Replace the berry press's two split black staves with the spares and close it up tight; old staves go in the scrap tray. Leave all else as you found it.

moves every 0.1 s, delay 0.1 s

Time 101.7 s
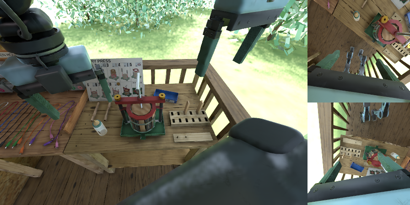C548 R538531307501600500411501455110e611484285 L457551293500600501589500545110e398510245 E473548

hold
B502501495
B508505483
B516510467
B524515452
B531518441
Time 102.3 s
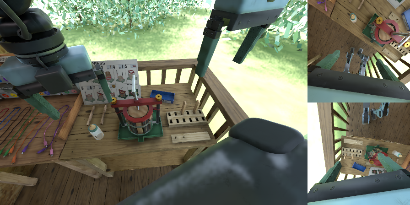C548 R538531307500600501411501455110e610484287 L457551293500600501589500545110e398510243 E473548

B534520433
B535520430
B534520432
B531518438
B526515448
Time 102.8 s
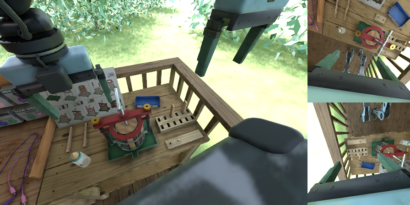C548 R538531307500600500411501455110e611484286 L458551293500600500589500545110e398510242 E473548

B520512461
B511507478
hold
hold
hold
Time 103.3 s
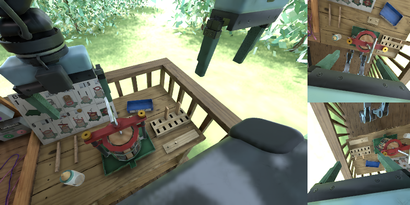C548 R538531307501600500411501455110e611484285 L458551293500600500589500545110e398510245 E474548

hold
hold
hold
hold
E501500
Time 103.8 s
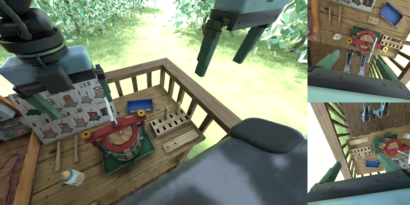C548 R538531307501600500411501455110e611484285 L458551293500600501589500545110e398510245 E473548

E514500
E541500
E572500
E591500
E588500
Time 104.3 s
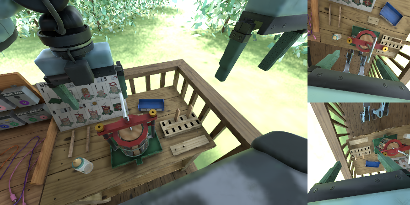C548 R551531298501600500404501472110e619484264 L470551299500600501596500528110e402510264 E484548

E564500
hold
hold
hold
hold
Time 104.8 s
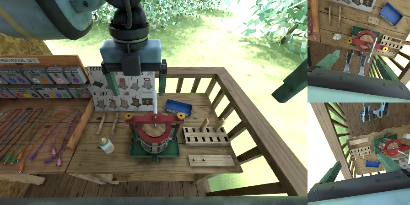C548 R568531282501600500400501499110e624484230 L490551305500600501600500501110e415510289 E500548

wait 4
R501500500500501500500
R502500500500503501500
R504500500501505501500
R505499500501507501500
R506499500501509501500
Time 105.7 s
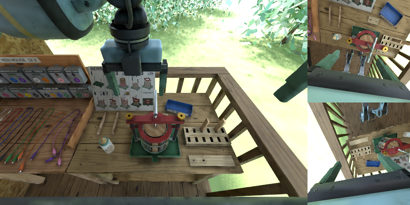C548 R569531282500600501400500503110e625485229 L490551305500600501600500501110e415510290 E500548

R507499500501511502500
R509500500501513502500
R510500500500514503500
R511500500501516503500
R512500500501518504500
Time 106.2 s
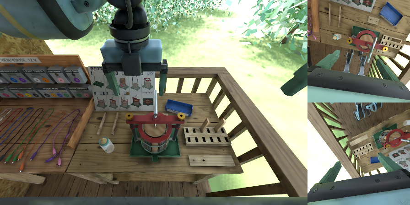C548 R573531282496600502403496524110e628488226 L490551305500600501600500501110e415510290 E500548

R512501500501519504500
R513501500500520505500e507509488
R513502500500522505500
R513502499499523506500
R513503499499524507500
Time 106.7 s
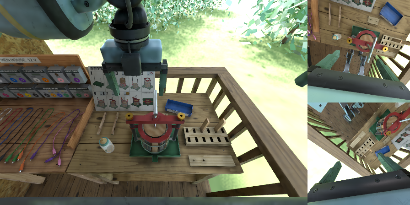C548 R580531282489599506419488557110e632493220 L490551305500600500600500501110e415510290 E500548

R513504500498524507500
R513505500498525507500
R512506500497526508500
R511508500496527509500
R510509501495527510500
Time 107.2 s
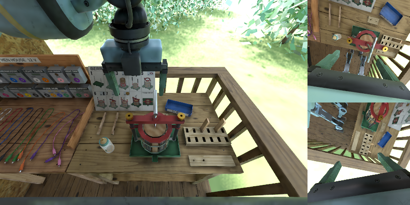C548 R587534282479597510455482587110e638502214 L490551305500600501600500501110e415510290 E500548

R508509501494527510500
R506509502493527510500e509523498
R504510503492527510500e509525502
R502512503491526511500e508526503
R500512504490526511500e507526505
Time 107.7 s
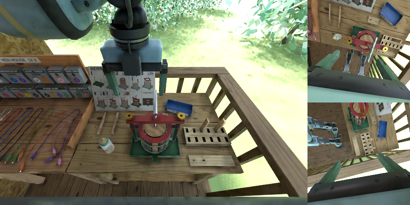C548 R591539283467593512507489599110e643515213 L490551305500600501600500501110e415510290 E500548

R497512505489526511500e506525507
R495512506488525511500e505524508
R492512506487523510500e504524513
R490511507486523510500e503523515
R488511508485522509500e503522517
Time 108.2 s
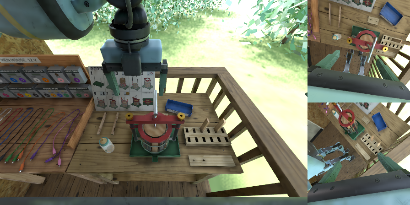C548 R589545286454588512551515585110e646529217 L490551305500600501600500501110e415510290 E500548

R485510508484522508500
R483509508484521507500
R481509508483520506500e498515522 Le500500499
R480508508483519505500e497512524
R477506508482520504500e496510527
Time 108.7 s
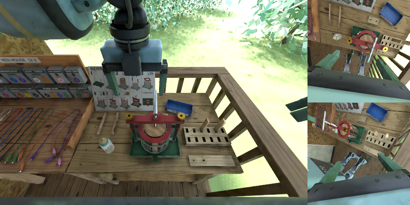C548 R581551290446584507574544552110e646539227 L490551305500600501600500501110e415510289 E500548

R476506508482519502500e495508528
R476505507483517501500e494506527
R476505506483517500500e493501526
R476505505483517498500e492498526
R477503504484517496500e492497525
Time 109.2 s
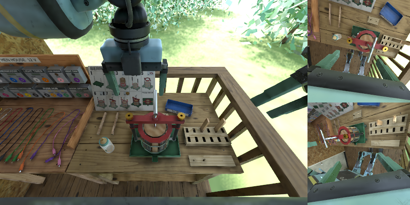C548 R568554294444583499583556508110e643542241 L490550305500600501600500501110e415510289 E500548

R477503503485517495500e490494526
R477503503486517494500e489493526
R478503502487517493500e489491524
R480503501488517493500e489488521
R482503501489517492500e488485520
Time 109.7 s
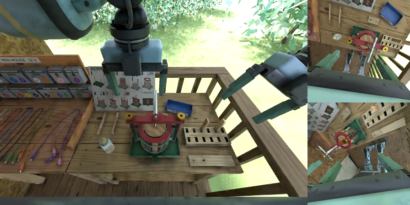C548 R556556295451587492584544467110e637539255 L490551305500600501600500501110e415510289 E500548

R483503501490517491500e487484520
R485503501491517491500e488485518
R487503500493517491500e488484516 Le501501500
R489502500494517490500e488481513
R490502500495517490500e487482513
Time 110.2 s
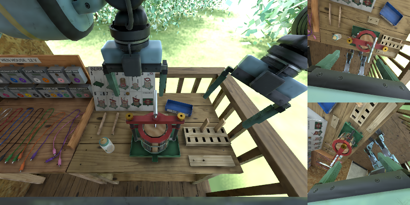C548 R547557296464593491573522436110e631531265 L490551305500600500600500501110e415510289 E500548

R491503501496516490500e488482511
R493503501497516491500e488482509
R495502501498516491500e489482507
R496502501498515491500e489483507
R497503501499514492500e490484505
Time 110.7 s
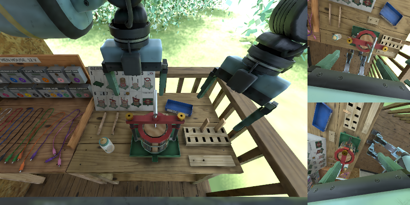C548 R543558296478597493552506415110e624521270 L490551305500600501600500501110e415509289 E500548

R498502502500514492500
R499501501500513493500e491485503
R500501502500512494500
R500501502501510494500e492486501
R501501501501509494500
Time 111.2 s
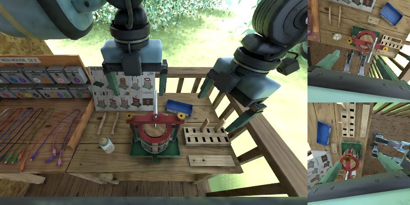C548 R542560297491600497530500405110e619513273 L490551305500600501600500501110e415510289 E500548

R500500501501508495500
R501500501501508497500e494491500
R501501502501506497500
R501500501501505498500
R501500501501503498500
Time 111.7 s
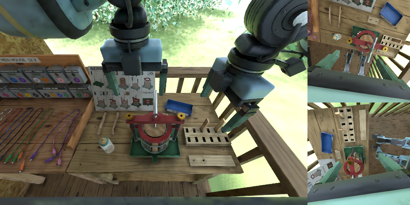C548 R543560298499600499515500401110e616508273 L490551305500600501600500501110e415509289 E500548

R501500500501502499500
hold
hold
R494502503500500500460 L496504501500506500460
R488505507500500500460 L490508503500513500460
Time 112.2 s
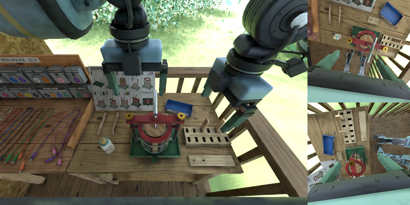C548 R543560298500600501512501401110e615507273 L490551305500600501600500501110e415510289 E500548

R481510512499500500460 L483514505500521500460
R476514516499500500460e476499518 L478520506500527500460
R472521518500500500463 L477528506500528500472
R473527517 L480535505500525500500
R479530512 L487542504500518500500
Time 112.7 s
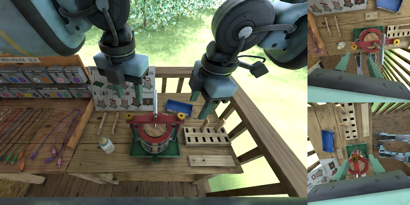C548 R532566304501600500511500401052e605507281 L481559307500600501593500463045e407518289 E500548

R487529508 L492544502500511500500
R494523504 L496536501500505500500e493517499
R498515501 L499524500
R499507500 L500512500501500500500
hold
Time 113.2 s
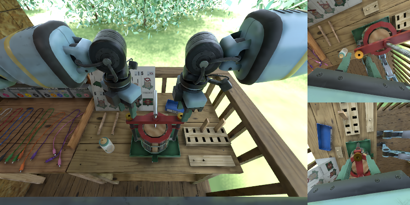C548 R526579309500600500511500401044e599513287 L477579309500600501584500446045e402530290 E500548

hold
hold
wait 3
R500504501 L501501500500505500500
R500507502 L501503500500510500500
R500510502 L501507500499512500500
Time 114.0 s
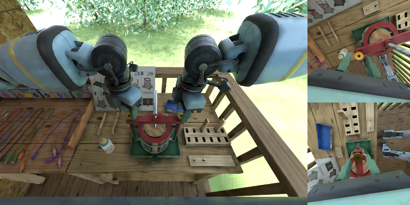C548 R526580309500600500511500401044e598514288 L477580309500600501583500444045e402530290 E500548

R500510501 L500510501499510500500
R500509501 L500511501500506500500
R500507500 L500509500
L500505499
hold
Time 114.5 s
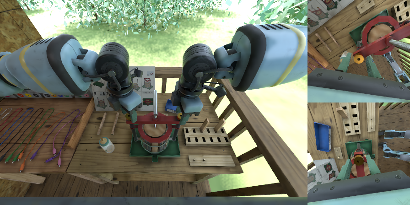C548 R526585309500600500511500401044e598516289 L477585309500600501573500432045e402533290 E500548

hold
R501500500500500500460 L500500500500500500460
R501500500500500500460 L500500500500500500460
R500500500500500500464 L500500500500500500461
hold
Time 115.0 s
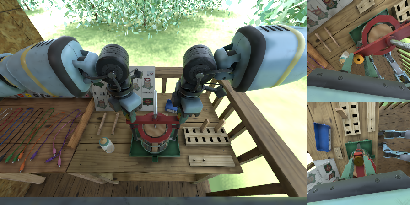C548 R526585309500600500511500401028e598516289 L477585309500600501574500432028e402533290 E500548

hold
hold
R500500500500476500500 L500500500500477500500
R500500500500453500500 L500500500500453500500e501496500
R500500500500443500500 L501500500500443500500
R500500500500443500500e501505501 L501500500500443500500
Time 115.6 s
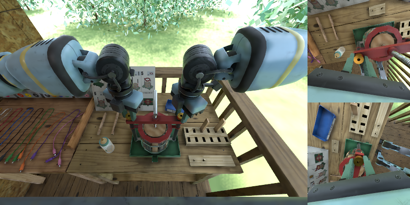C548 R526585309501600500553500415027e599518289 L477585309500600501595500470028e402533290 E500548

R499500501500443500500 L501500500500443500500
R499500501500442500500 L501500500500442500500e499493499
R499500501500442500500 L501500500500442500500
R499500501500447501500 L501500500500447500500
R499500501500466501500 L501500500500466500500
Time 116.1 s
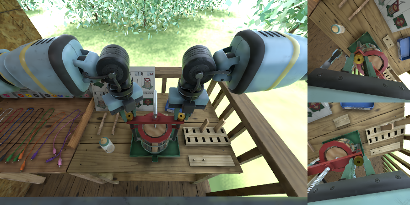C548 R526586309501600500600499504027e599522290 L477586309500600501573499568028e402531290 E500548

R498500501500487501500 L501500500500487500500
hold
hold
R498500501500478501500 L501500500500479499500
R499500501500456501500e500503500 L501500500500456499500e501495499
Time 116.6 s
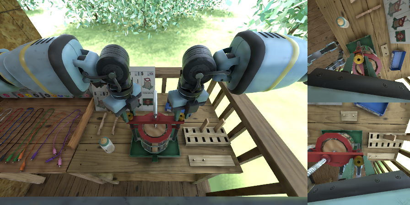C548 R526586309501600500596499528027e599523290 L477586309500600501554499584028e402531290 E500548

R499500502500446501500 L501500500500446499500
R499500502500445501500 L501500500500445499500
R499500502500446501500 L501500500500446499500e500495500
R499500502500445501500 L501499499500445499500
R499500502499444501500 L501499499500444499500
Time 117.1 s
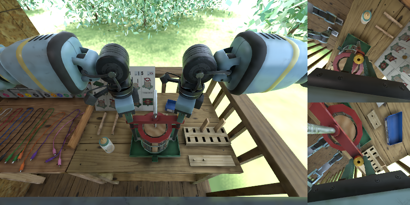C548 R526585309502600500529499596027e600526290 L477585309500600501460499592028e402528290 E500548

R499500502499446501500e501504501 L501499499500446500500e501493499
R498500502499445501500 L501499499500446500500
R498500502499445501500 L501499499500445500500
R498500502499445501500 L501499499500445500500e501493499
R498500502499445501500 L501499499500445500500
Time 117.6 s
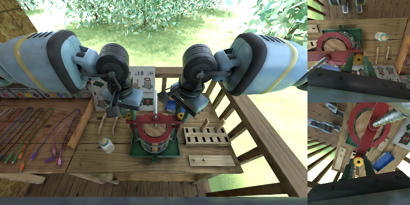C548 R526585310502600501434500575027e600528291 L477585309500600500401500514028e402525289 E500548

R498500502499446501500e499504501 L502499499500445500500
R498500502499446501500 L502499499500446500500
R498500502499445500500 L502499499500445500500e502492499
R497500502499445500500 L502499499500445500500
R497500502500445501500e499503501 L502499499500445500500
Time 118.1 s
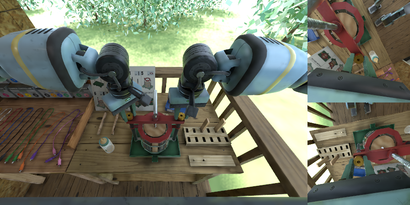C548 R526585310501600500401501485027e600531291 L477585309500600500435500424028e403521289 E500548

R497500502500448501500 L502499499500449500500
R497500502500468501500 L502499499500468500500
R498500502500488501500
hold
L502499499500500500500
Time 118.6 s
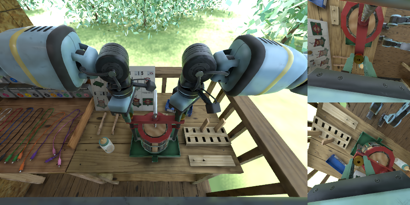C548 R526585310502600500428501431027e600532291 L477585309500600501489501401028e403519288 E500548

hold
hold
R499500502500504501512 L501499499500504500512
R500500501500511501500 L500499499500511500500
R500500501500530501500e501496499 L500499499500530500500e500500500
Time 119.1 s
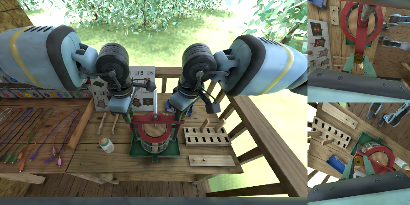C548 R526585310501600500425501434034e600532291 L477585309500600501486501401035e403519288 E500548

R501500500500548500500 L499501500500549500500
R501500500500557500500 L500501500500558500500
R501500500500559500500e500494499 L499500500500559500500
R501500500499559500500 L500499500501558500500
R501500499499559500500 L499500500501559500500e498504500
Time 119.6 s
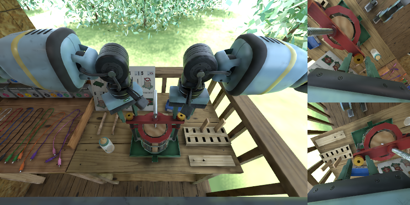C548 R526585310501600500402501519039e600530291 L477585308500600500413500451040e402522289 E500548

R501500499500559500500 L499501500500559500500
R501499499500559499500e500493500 L500500500500558500500
R500500499500559499500 L500500501500559500500
R500500499500559500500 L499500501500559500500
R500500499500559500500e500494499 L499500500500559500500e500505500
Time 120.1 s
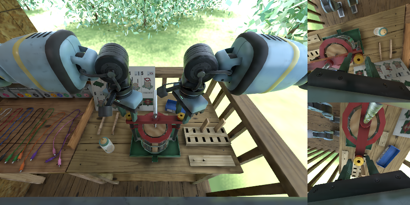C548 R527585309501600500471500596039e601528290 L477585309500600501416500554040e402525289 E500548

R500500499500559500500 L500500500500559500500
R499500499500559500500 L500500500500560500500
R499500499499559500500e499493499 L500500501500559500500e501505501
R499500499499559499500 L500500501500558500500
R499500500500559499500 L500500501500559500500
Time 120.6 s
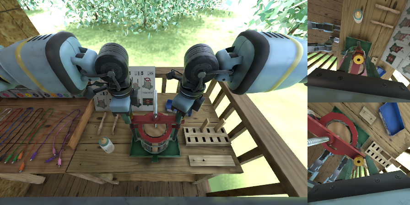C548 R526585309501600499572500569039e600525290 L477585309500600501509499600040e402528289 E500548

R499500500500558500500e499493499 L500500500500559500500e500504501
R500500500500559500500 L501500500500559500500
R500500500500560499500 L501500500500560500500e499501500
R499501500500560499500 L501501500500560500500
R499500501500559500500e497492499 L500500500500559500500
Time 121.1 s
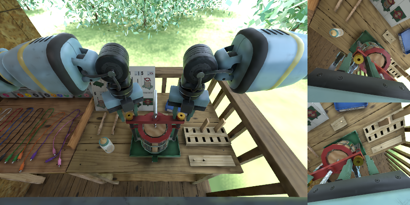C548 R526585309501600500595499469039e599521289 L477585309500600501593500538040e402530290 E500548

R499499501500559500500 L500500500500559500500
R499499501500558500500 L500499500500558500500
R499500501500556500460e497491499 L501500500500556500460e500502501
R500501500499538499500 L501500500500538500500
hold
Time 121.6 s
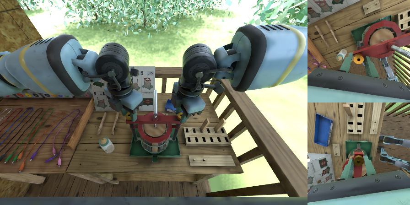C548 R526585309501600500522500402026e598517289 L477585309500600501580500440030e402533290 E500548

R500500500500484500500 L500500500500484500500
R500499499500458500500 L500500500500458500500
R501499499500447500500 L499500500500446500500
R501499499500445500500e502506501 L499500500500445500500e498493499
R501499500500445500500 L499500500500445500500
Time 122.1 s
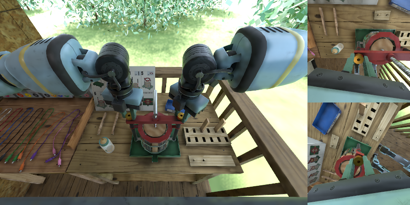C548 R526585309501600500568499426026e599519289 L477585309500600501599500489027e402533290 E500548

R501499500500444501500 L499500500500444500500
R501499500500444501500e503506500 L499500500500444500500
R501499500500444501500 L499500500500444500500
R501499500500444501500 L499500500500444500500e499495499
R501499500500444501500 L499500499500444500500
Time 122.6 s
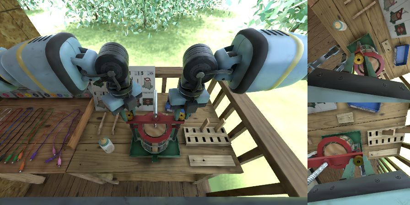C548 R526585309501600500598499520026e599522289 L477584309500600501561499579027e402530290 E500548

R501499500500445501500 L500500499500445500500
R501499501499444501500e502504500 L500500499500444500500e499495500
R501499501499444501500 L500500499500444500500
R500499501499445501500 L500500499500445500500e500494499
R500499501499444501500 L500500499500444500500
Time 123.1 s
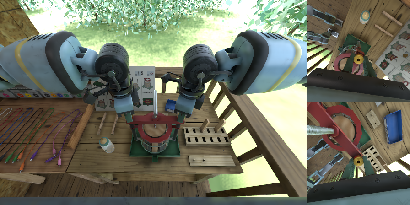C548 R527585309502600501533499594026e600525290 L477585309500600501464499593027e402528289 E500548

R500499501499444501500 L500500499500444500500e501493499
R500499501499444501500 L500500500500444500500
R500499501499444501500e502504500 L500500500500443500500
R500499501499445501500 L500500500500444500500
R499499501499444500500 L500500500500444500500e499492498
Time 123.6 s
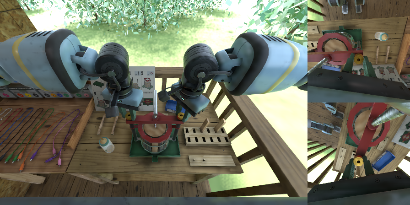C548 R527585310501600501437500577026e601528290 L477584308500600500401500517027e402525289 E500548

R499499500499444500500 L500500500500444500500
R499499500499444500500e499504501 L500500500500445500500
R499499500499444500500 L500500500500444500500
R499499500499444500500e498501501 L500500500500444500500
R499499500499443500500 L500500500500444500500
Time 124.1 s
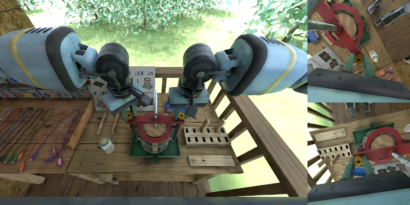C548 R526585310501600501401501485026e600531291 L477584308500600500435500424027e403521288 E500548

R499499500499448500500 L500500500500448500500
R500499500499467500500 L500500500500466500500
R500499500499487500500
hold
hold
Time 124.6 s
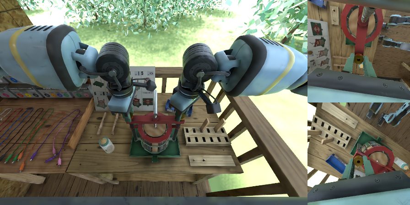C548 R526585310501600500427501431026e600533291 L477584309500600501489501401027e403519288 E500548

R500499500499504500513 L500500499500503500513
R501499500499511500500 L499500499500510500500
R501500500499530500500e500495499 L499500499500529500500e500501500
R501500500499548500500 L500500500500548500500
R501500500500557499500 L500500500500557500500
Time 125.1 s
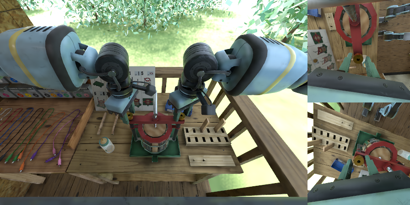C548 R526585310500600500410500456039e600532291 L477585308500600500460500408040e403520288 E500548

R501500500500559499500 L500500501501559500500
R501500500500559500500e500494499 L499500500501559500500e498504500
R501500499500558500500 L499500500500558500500
R501500499499559500500 L500500500500559500500
R500500499499559500500e500494500 L500500501500560500500
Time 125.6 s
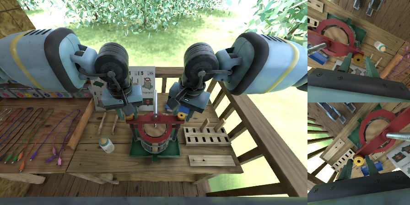C548 R527584310501600500419501559039e601529290 L477584308500600501400500492040e402523289 E500548

R500500500500559500500 L499500501500559500500
R500500499500559499500 L499500500500559500500e499503500
R500500499500559499500 L500500500500559500500
R500500499500559500500e499494499 L500499500500559500500
R500500499500559500500 L500500501500559500500
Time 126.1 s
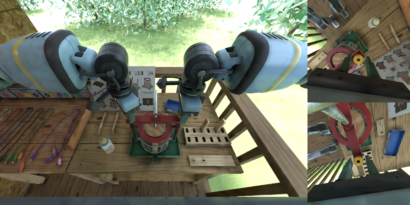C548 R527584309501600500515500599039e600527290 L477584309500600501447499585040e402526289 E500548

R500500499500559500500 L500500501500558500500
R499500499500558500500e498492499 L500500501500558500500e500503500
R499500499500559499500 L500501500500559500500
R499500500500560499500 L501500500500560500500
R499501500500559500500e498493499 L500500500500559500500e500503500
